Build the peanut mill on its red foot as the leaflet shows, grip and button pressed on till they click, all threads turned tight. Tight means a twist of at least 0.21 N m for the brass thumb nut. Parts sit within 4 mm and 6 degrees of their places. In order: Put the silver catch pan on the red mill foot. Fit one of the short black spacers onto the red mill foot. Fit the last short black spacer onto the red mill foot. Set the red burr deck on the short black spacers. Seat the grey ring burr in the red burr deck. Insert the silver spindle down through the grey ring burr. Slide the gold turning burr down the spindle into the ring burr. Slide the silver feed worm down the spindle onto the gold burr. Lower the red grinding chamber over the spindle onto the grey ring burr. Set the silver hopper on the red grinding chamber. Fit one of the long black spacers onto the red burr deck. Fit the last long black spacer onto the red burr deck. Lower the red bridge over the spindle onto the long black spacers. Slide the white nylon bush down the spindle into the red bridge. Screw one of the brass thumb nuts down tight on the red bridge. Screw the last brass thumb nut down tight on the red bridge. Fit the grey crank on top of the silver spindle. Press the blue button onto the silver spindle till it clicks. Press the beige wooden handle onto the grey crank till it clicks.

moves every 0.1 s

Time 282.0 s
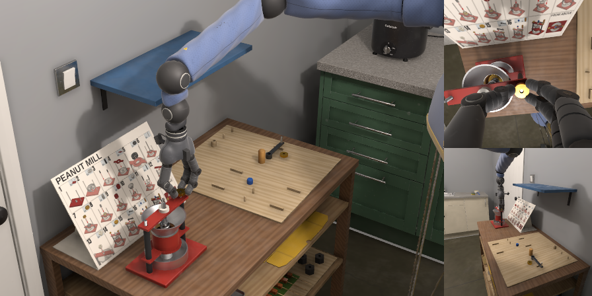C530 R466780668499600501578500563018t500484676i515524678m485525678e534661744

R501499501500549500500e501513499
R501499501500548500500
R501499501500548500500
R502499501500549500500
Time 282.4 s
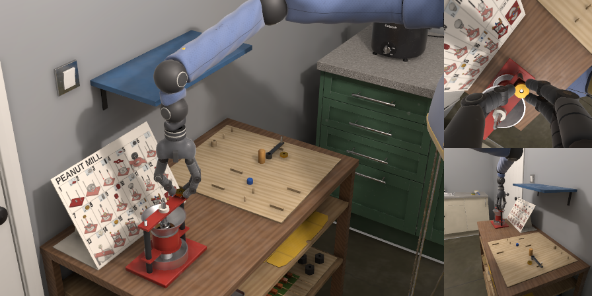C530 R465780669500600501600500494018t500484676i515524678m485525678e535667745

R502498501500549500500
R502499501500548500500
R503499501500548500500
R503499501500549500500e502512500
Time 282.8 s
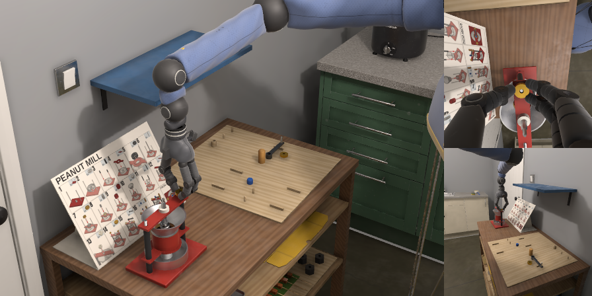C530 R466780670500600501570500428018t500484676i515524678m485525678e537673746

R503499501500549500500
R504499500500548500500
R504499500500547500500e502508501
R504498500500547500500e501503501
